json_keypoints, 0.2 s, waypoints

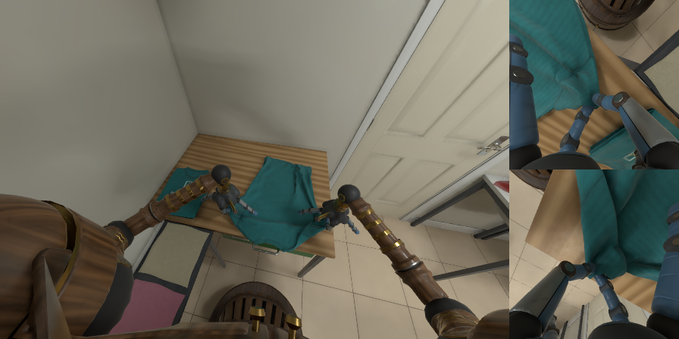R 550 -294 825, 0 0 -100, 98 -19 0, 3, tips 0 -10 178, 146 0 157, 0 13 179, -143 0 160. L 514 229 881, 0 1 -100, -100 9 0, 1, tips 0 9 178, 144 0 159, 0 -12 178, -146 0 157. Base. Head 11 49. Camera 112 14 1696, 64 12 -76, 18 -98 0
{"right": {"points": [550.6, -293.4, 945.2, 539.0, -291.7, 825.2, 561.6, -296.1, 825.1], "thumb": [0.0, -9.8, 178.2], "index": [145.8, 0.0, 157.1], "middle": [0.0, 12.8, 179.1], "ring": [-143.4, 0.0, 160.0]}, "left": {"points": [513.7, 228.0, 1001.5, 503.5, 229.8, 881.5, 524.5, 228.0, 881.5], "thumb": [0.0, 8.8, 177.7], "index": [144.4, -0.1, 159.1], "middle": [-0.2, -11.8, 178.2], "ring": [-145.6, 0.0, 157.3]}, "base": [0.0, 0.0, 0.000], "head": [0.184, 0.855]}

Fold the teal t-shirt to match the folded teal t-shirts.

{"right": {"points": [550.6, -293.2, 941.4, 540.6, -292.2, 821.4, 560.2, -296.3, 821.4], "thumb": [0.0, -1.5, 173.3], "index": [145.4, 0.0, 157.4], "middle": [0.0, 3.7, 174.2], "ring": [-147.3, 0.0, 156.0]}, "left": {"points": [513.1, 211.4, 1010.2, 503.5, 212.4, 890.2, 523.4, 210.2, 890.3], "thumb": [0.0, 0.7, 173.0], "index": [146.6, -0.1, 156.9], "middle": [-0.3, -2.9, 173.3], "ring": [-145.6, 0.0, 157.2]}, "base": [0.1, -0.1, 0.000]}
